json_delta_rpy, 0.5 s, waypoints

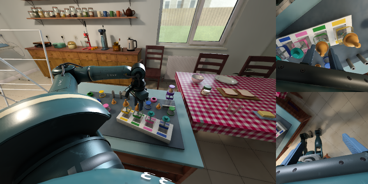R 393 -276 476, 0 0 -100, 0 -100 0, 110. L 354 336 158, 1 0 -100, 16 99 1, 37. Base. Head 46 36. Camera 90 63 533, 56 58 -59, 72 -69 0

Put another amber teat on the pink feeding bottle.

{"right": {"position": {"x": -0.1, "y": 0.0, "z": 0.0}}, "left": {"position": {"x": -2.7, "y": 46.8, "z": 55.4}, "rotation": {"roll": 0.0, "pitch": -0.1, "yaw": 3.1}, "grip": 0.39}}
